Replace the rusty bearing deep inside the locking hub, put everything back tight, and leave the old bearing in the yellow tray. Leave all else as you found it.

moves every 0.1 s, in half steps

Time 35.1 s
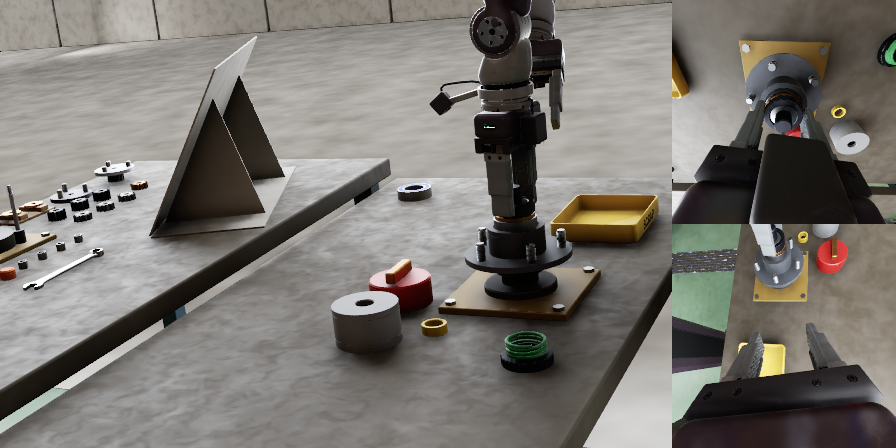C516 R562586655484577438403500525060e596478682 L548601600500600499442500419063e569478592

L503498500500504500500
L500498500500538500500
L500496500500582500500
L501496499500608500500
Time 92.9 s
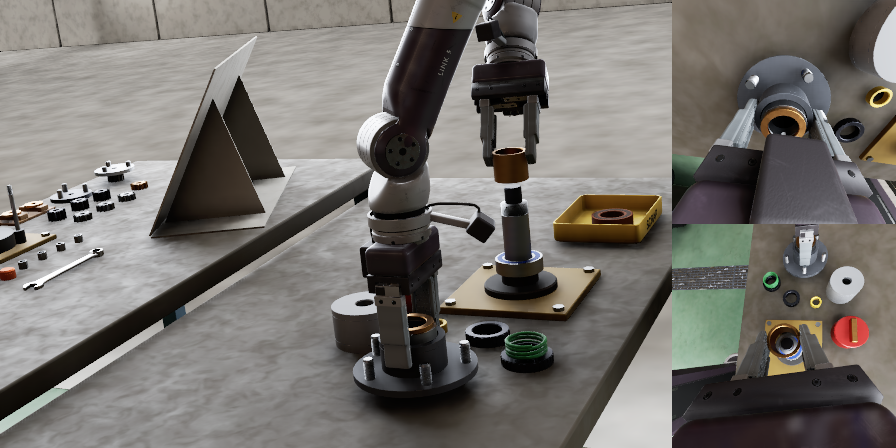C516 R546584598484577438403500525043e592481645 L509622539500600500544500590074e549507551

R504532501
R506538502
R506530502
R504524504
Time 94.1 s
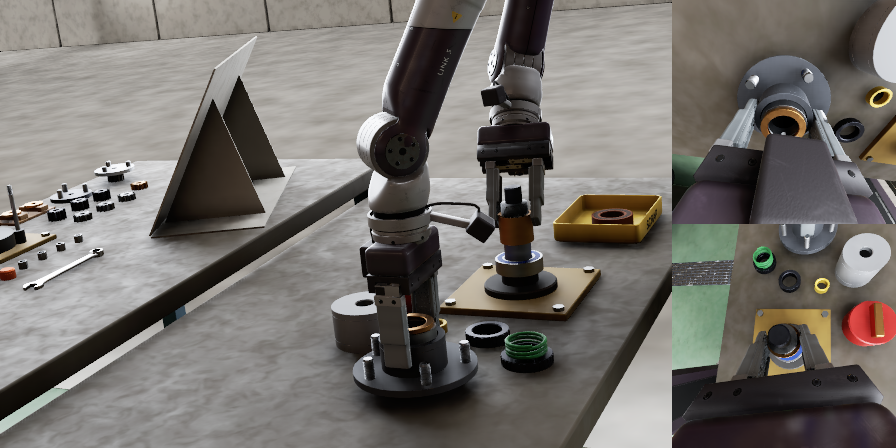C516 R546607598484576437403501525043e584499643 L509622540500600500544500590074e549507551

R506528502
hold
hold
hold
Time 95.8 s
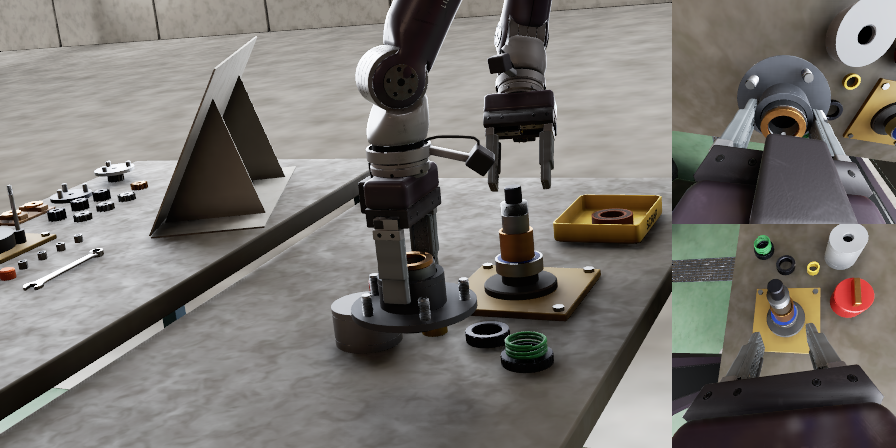C516 R551598616483577438403500526060e589488657 L511604542500600500544500590074e555490554

R533460607 L542408567
R533464607 L550422579
R532468606 L556436587
R530474596 L561452591
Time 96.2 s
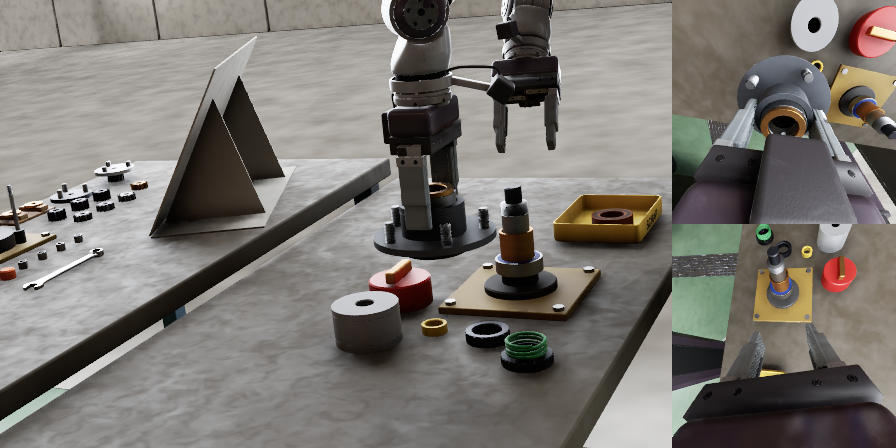C516 R557589641484576437403500525060e594481672 L520588558499600500544500590074e565475563

R526478582 L561460591
R521482561 L561466591
R514488542 L559466590
R510494522 L561468591
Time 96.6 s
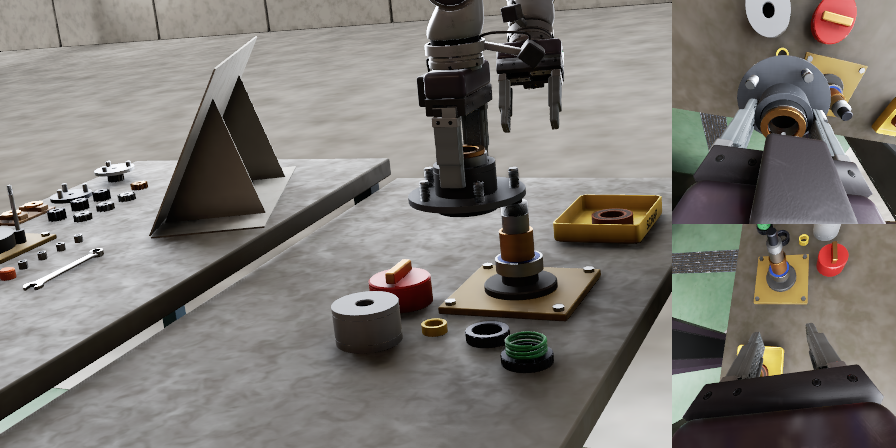C516 R561586653484576438403500525060e598478680 L530583574499600500544501590074e574468573

R506498508 L559468587
L554472580
L550476573
L542486564
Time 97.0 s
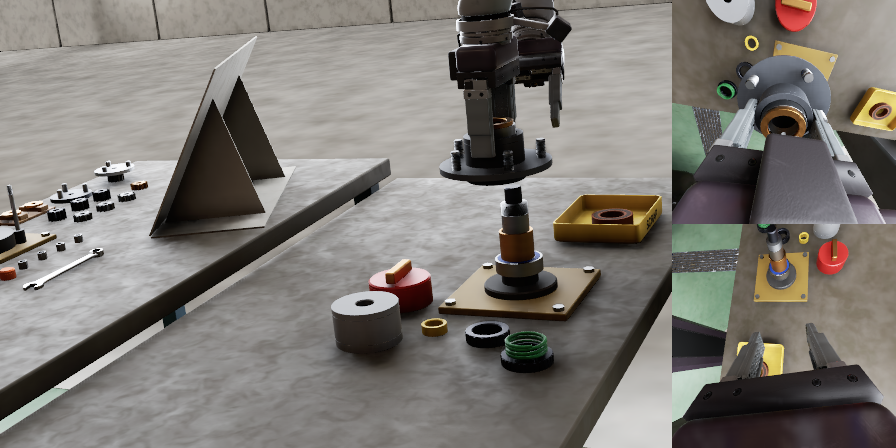C516 R562585655484577438403500525060e598478681 L543579593500600500544501590074e581464582

L534494552
L525502532
L514506515
L507502504
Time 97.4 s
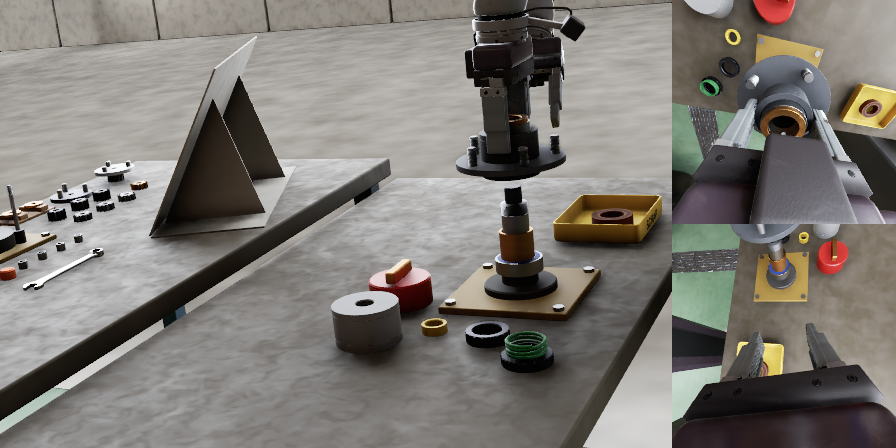C516 R562585655484577438403500525060e598478681 L547580601500600500544500590074e583464586

hold
hold
hold
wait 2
R501498499 L501490499
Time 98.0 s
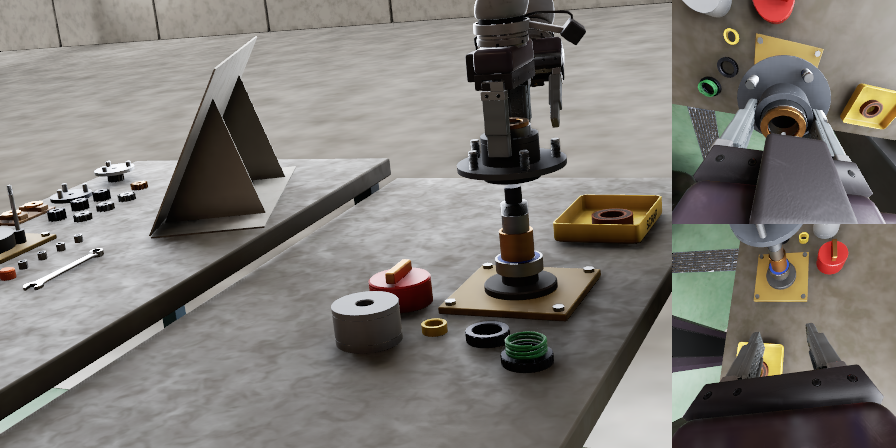C516 R562585655484577438403500525060e598478681 L548582601500600500544500590074e582465586

hold
hold
hold
L503500500
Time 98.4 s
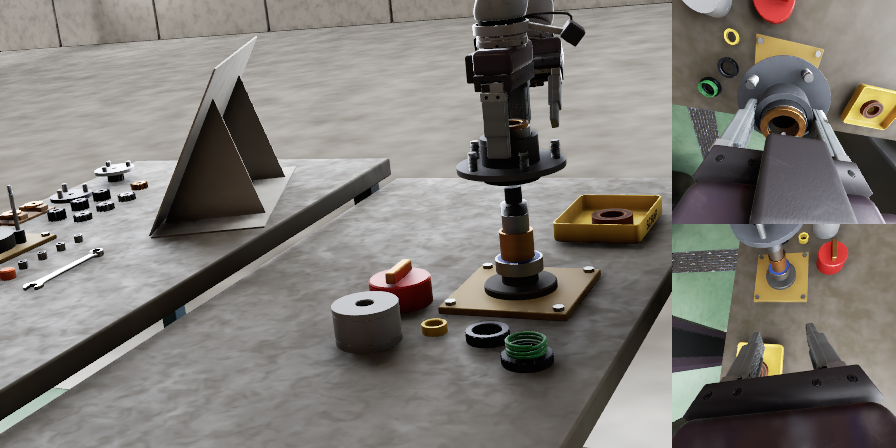C516 R561585655484577438403500525060e598478681 L547582601500600500544500590074e582465586

L503516500
L504536498
L503546500
L503548500
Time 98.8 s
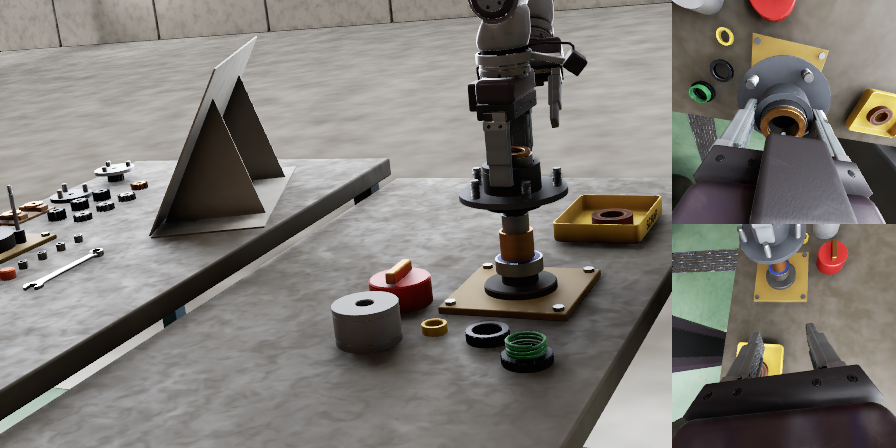C516 R561585655484577438403500525060e598478681 L548593601500600500544500590074e577471588

L503544500
L503532500
L504522498
L503512500
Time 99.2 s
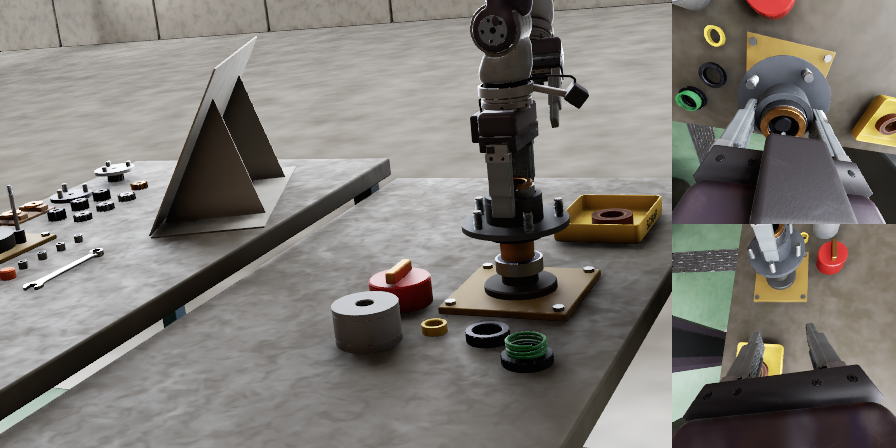C516 R561585655484577438403500525060e598478681 L547601601500600500544500590074e571478591

L504510498
L503508500
L503510500
L501508501
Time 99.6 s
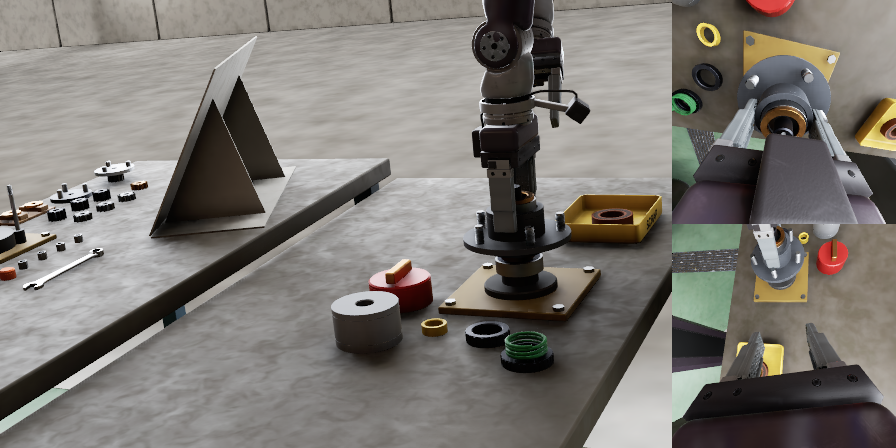C516 R561585655484577438403500525060e598478681 L547607601500600500544500590074e568482592

L503508500
L503506500
L503504500
L503504500
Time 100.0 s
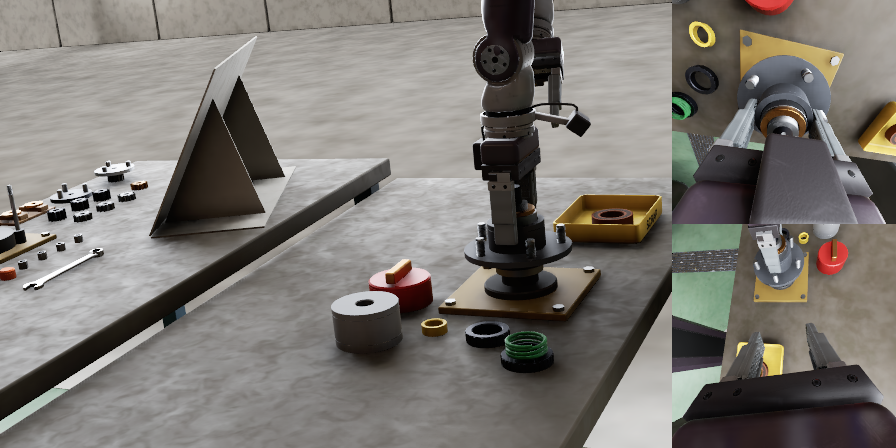C516 R561585655484577438403500525060e598478681 L548611601500600500544500590074e566485593

L503502500
L503496500
hold
hold
L503488500
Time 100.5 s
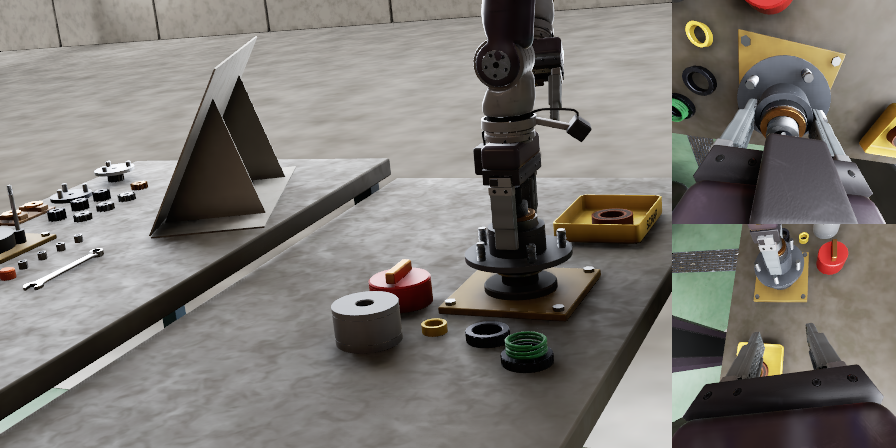C516 R561585655484577438403500525060e598478681 L548612601500600500544500590074e566487593

hold
hold
hold
L503498500500500500510
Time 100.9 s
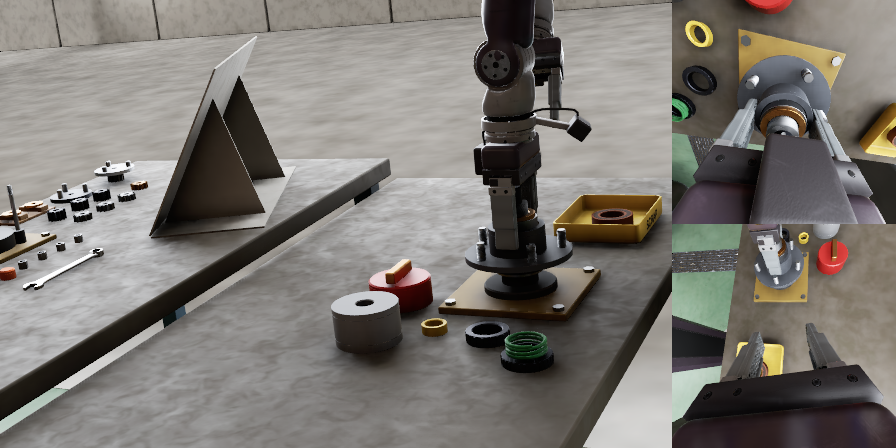C516 R561585655484577438403500525060e598478681 L548612601500600500544500590074e566487593

L503498500500500500505
L503498500
hold
L503494500
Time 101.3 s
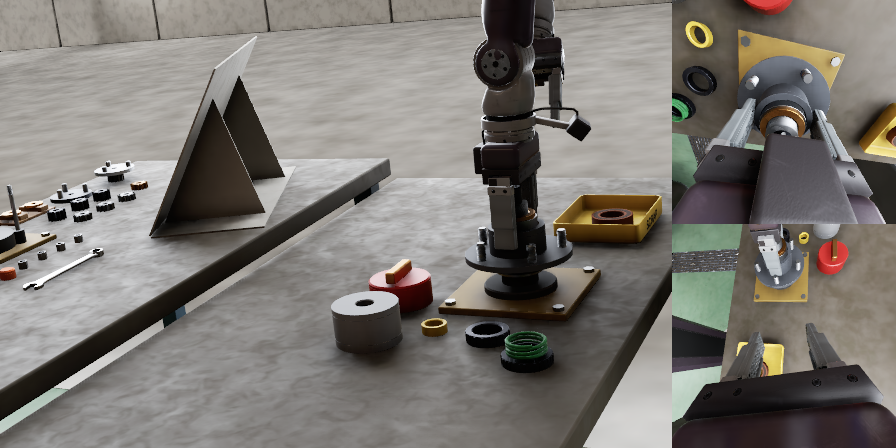C516 R562585655484577438403500525060e598478681 L548611601500600500544500590079e566487593

R501498499 L503478497
L503454497
L503426500
L501410493
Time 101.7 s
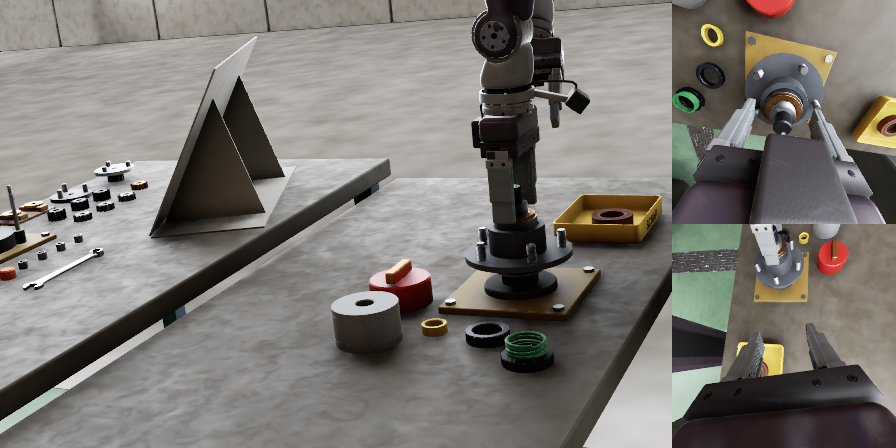C516 R561585655484577438403500525060e598478681 L548600601500600500544500590079e570480591

L491410474500498500500
L481430449500494500489
L470470423500492500500
L460502406499490499500
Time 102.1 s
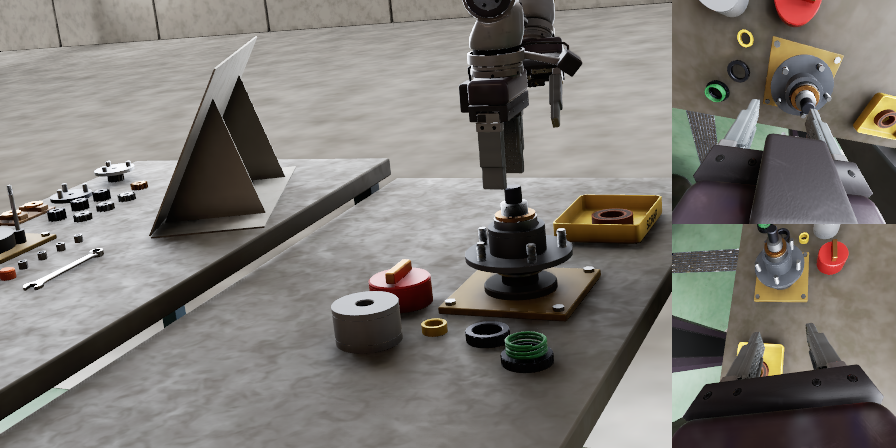C516 R562585655484577438403500525060e598479681 L543590589499600501540500592068e575470582

L458522399499488499500
L460538403499488499500
L467558417499490501500
L475578432499492501500
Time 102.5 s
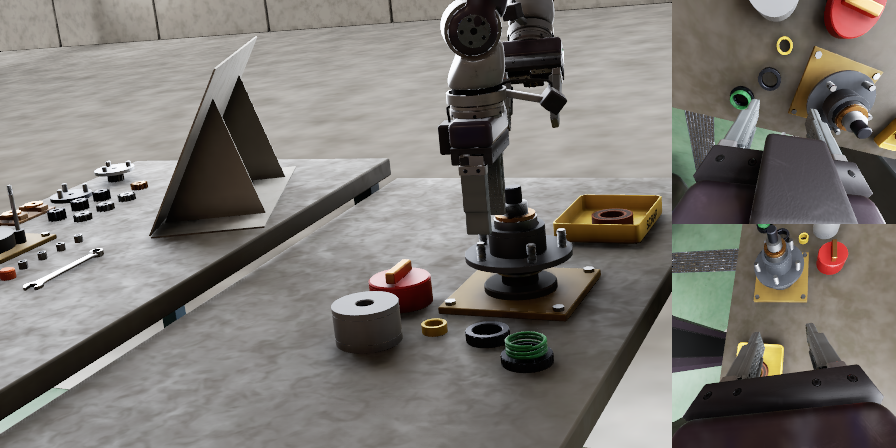C516 R561585655484577438403500525060e598478681 L535599571500600501533499594068e566477571

L481592452499494501500
L488596468
L495588482
L501574490
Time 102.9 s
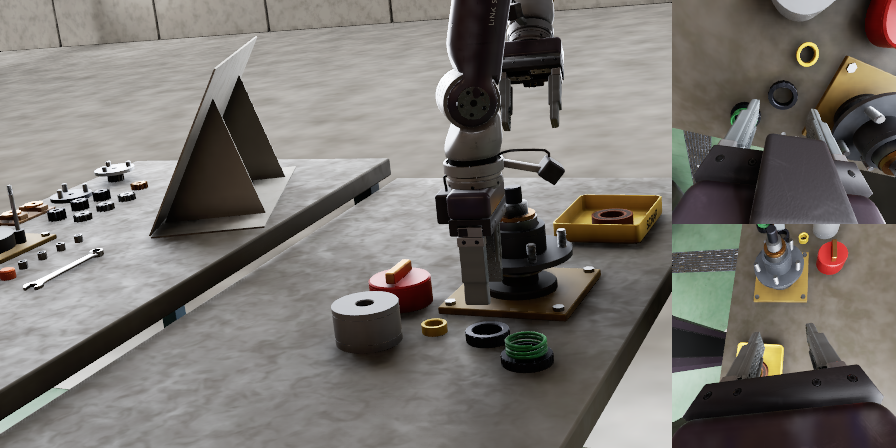C516 R561585655484577438403500525060e598478681 L532618565500600501531499595068e556492566

L501552496
L503532500499498501500
hold
L503502500
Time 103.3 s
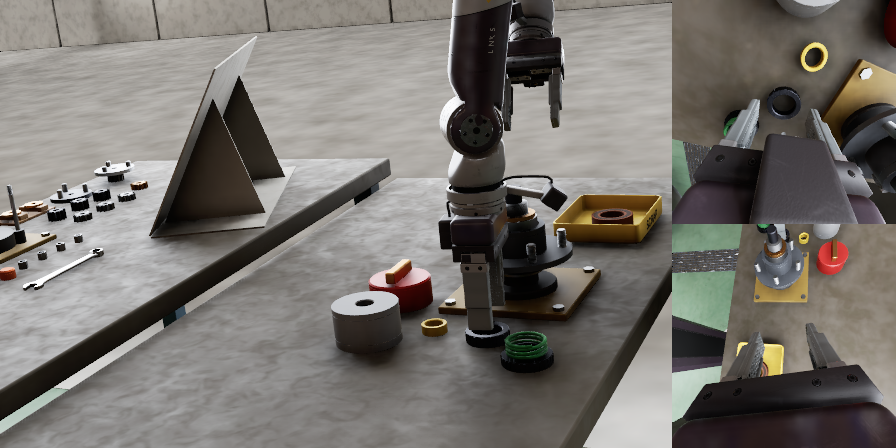C516 R561585655484577438403500525060e598478681 L532624565500600500531500595068e553499566

hold
hold
L501514501
L500528500
L500530500
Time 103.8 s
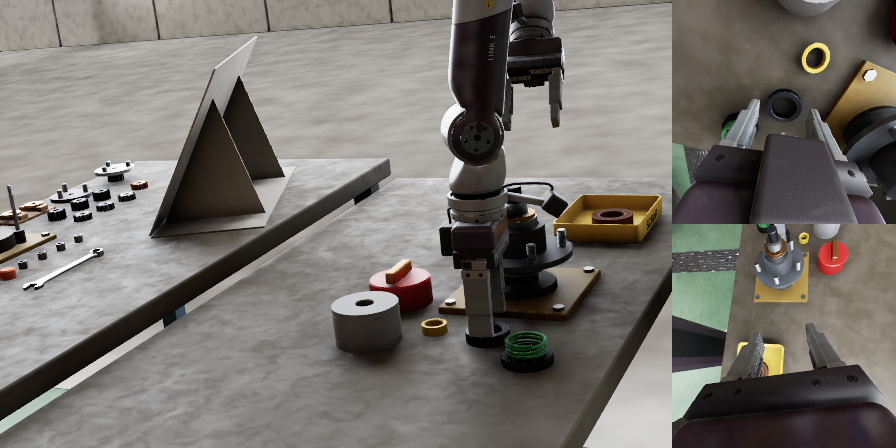C516 R562585655484577438403500525060e598478681 L532627565500600500531500595068e552502566

L501526501
L503514500
hold
hold
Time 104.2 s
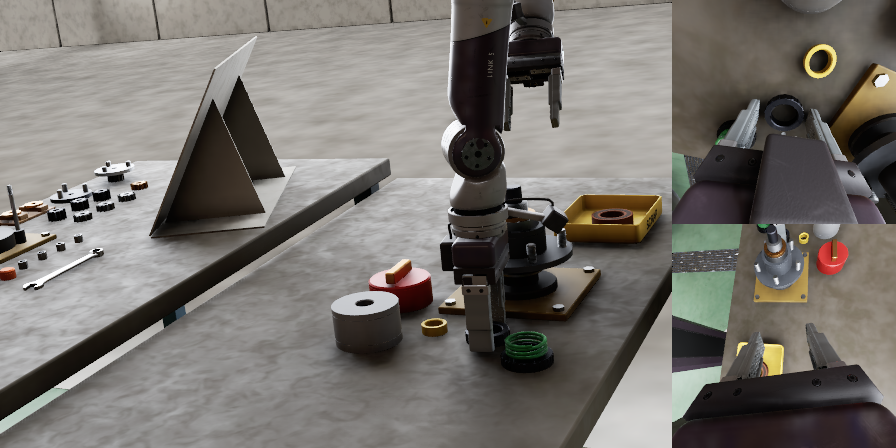C516 R561585655484577438403500525060e598478681 L532630565500600500531500595068e551505566

L501498501500500500472
hold
hold
hold
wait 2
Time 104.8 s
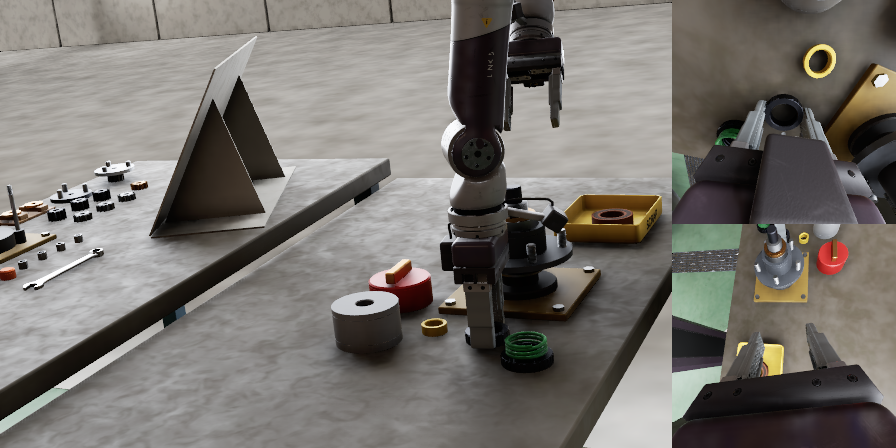C516 R561585655484577438403500525060e598478681 L532630565500600500531500595051e551505566

L503480500
L503458500500498500500
L501430501500480500500
L503408503500460500500
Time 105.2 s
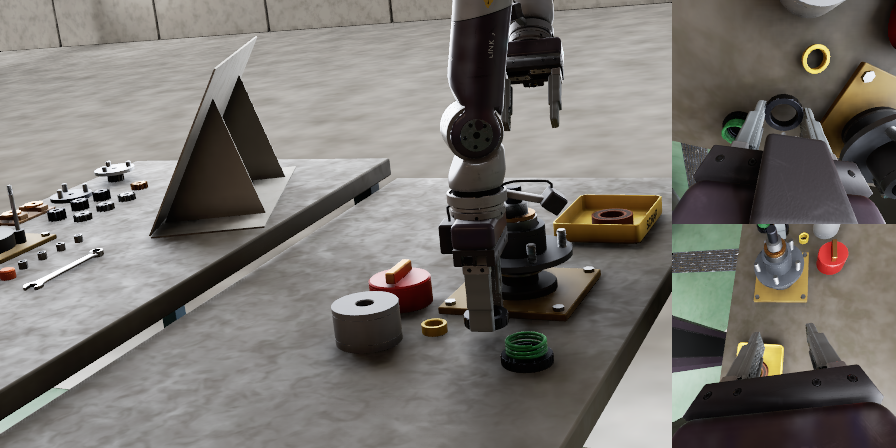C516 R561585655484577438403500525060e598478681 L532623565500600500526500597051e554498566

L505394507500440500500
L508392512501426499500
L510400522501414499500
L513410530501404499500
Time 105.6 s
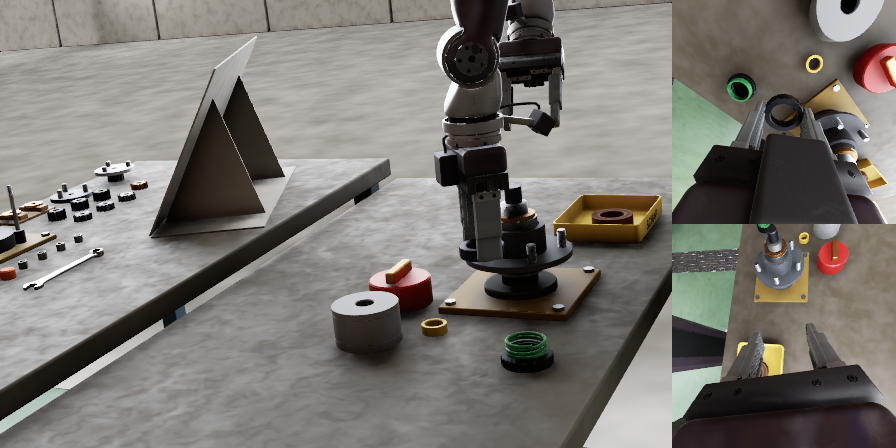C516 R562585655484577438403500525060e598478681 L533604567499600500484500599051e563481568

L517432539501400499500
L520452544501402499500
L523470550503402500500
L523482552501402501500
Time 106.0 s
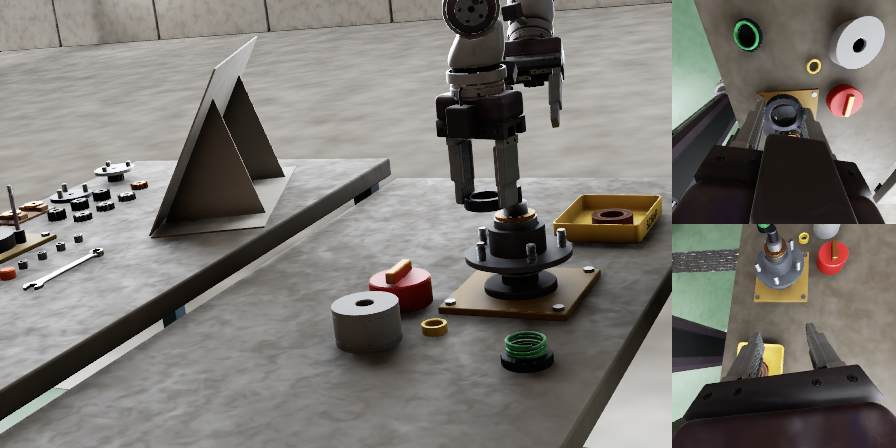C516 R561585655484577438403500525060e598478681 L537591576500600500419500558051e570472574

L525486554501400501500
L526486555501402499500
L525486554503402500500
L525488554503402500500
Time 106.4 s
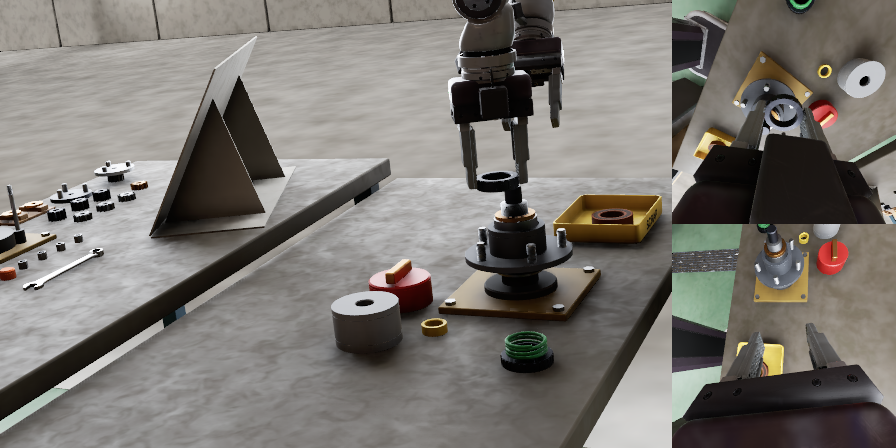C516 R561585655484577438403500525060e598478681 L541589586500600499400500500051e574470580

L525488554503404500500
L523492550501410499500
L520498544501420499500
L516506536501436501500
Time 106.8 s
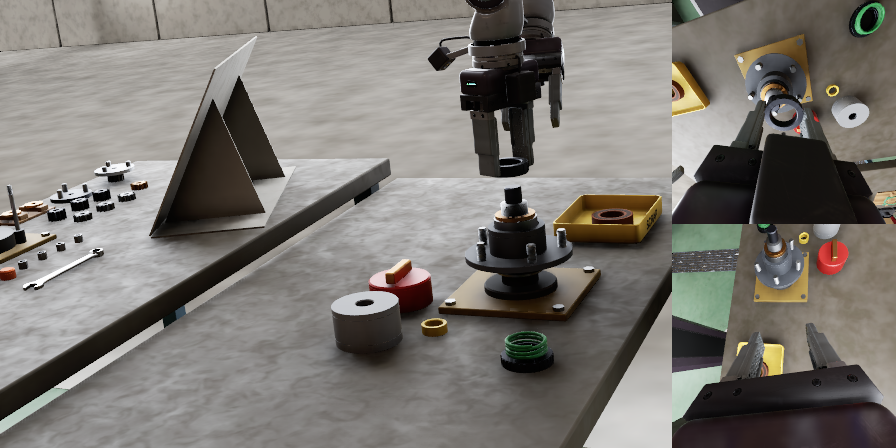C516 R562585655484577438403500525060e598478681 L546587597501600499426500433051e577469586

L510514522501458501500
L508518509500478500500
L504512504500490500500
hold
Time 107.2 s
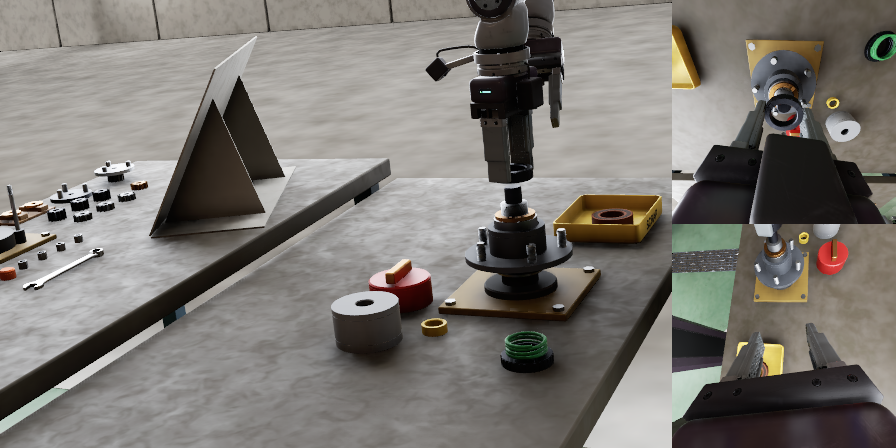C516 R561585655484577438403500525060e598478681 L547591601500600499441500419051e576471589

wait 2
L501498499
hold
L500498497
L500498497
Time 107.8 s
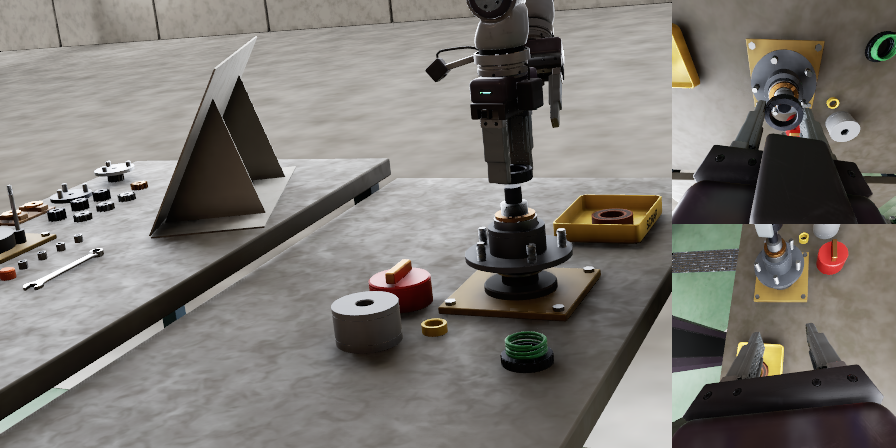C516 R561585655484577438403500525060e598478681 L547591601500600499442500419051e576471588

hold
hold
L501512499
L501526499
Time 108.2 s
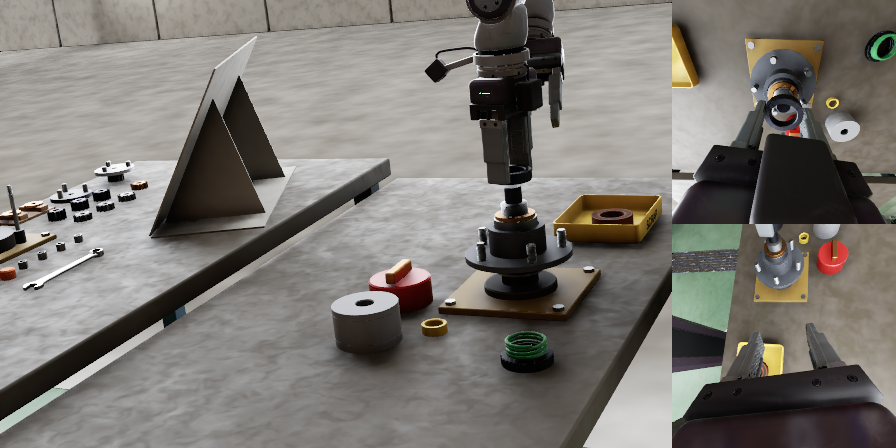C516 R562585655484577438403500525060e598478681 L547592600500600499441500419051e575471589

L503532500
L500528500
L503524500
L503518500
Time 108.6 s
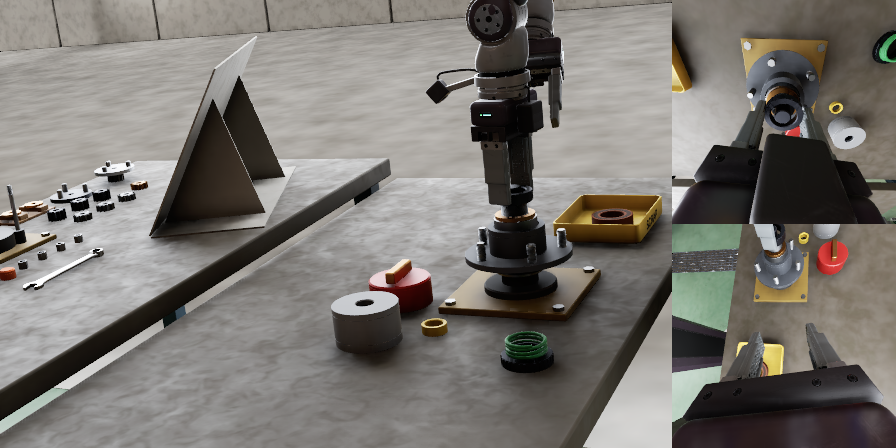C516 R561585655484577438403500525060e598478681 L547598600500600499441500419051e572476590

L503514500
L501512499
hold
hold
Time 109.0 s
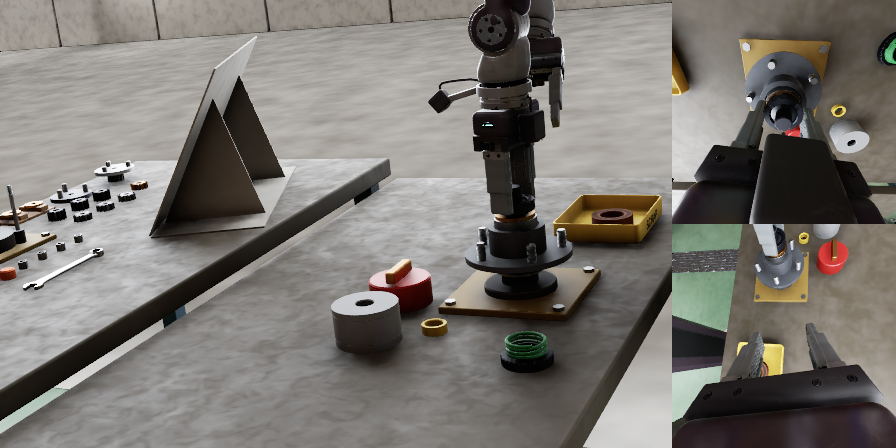C516 R562585655484577438403500525060e598478681 L547601601500600500441500419051e570478591

hold
L500500497500546500500
L500500497500594500500
L500500497500616500500
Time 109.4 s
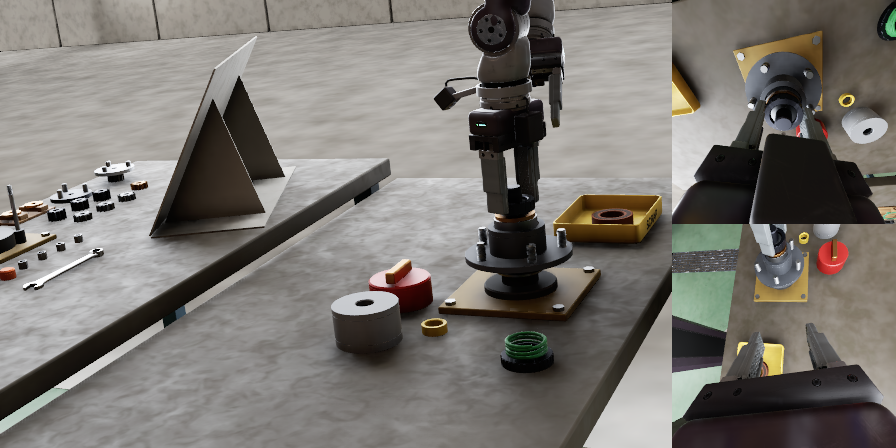C516 R562585655484577438403500525060e598478681 L547601601500600500419500441051e570478591

L500500497499616501500
L500500497499616501500
L499500499499618501500
L499500499499618501500
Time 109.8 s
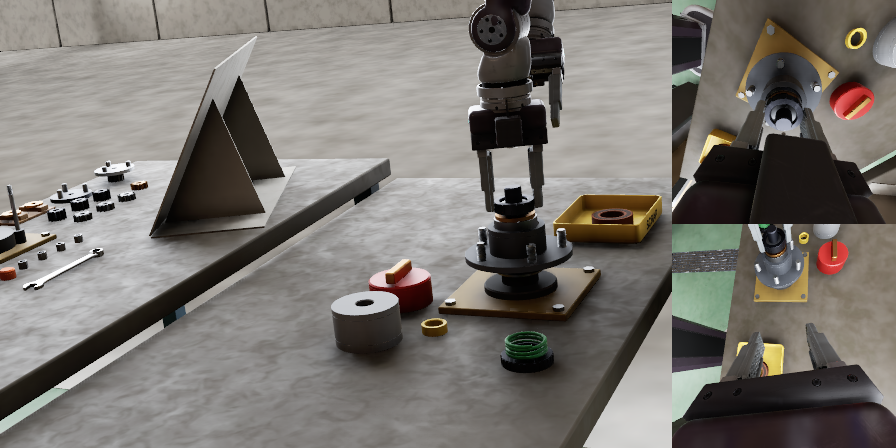C516 R562585655484577438403500525060e598478681 L547601601500600500402500520051e570478591

L497500497499618501500
L497500497499616501500
L497500497499616501500
L497500497499618501500
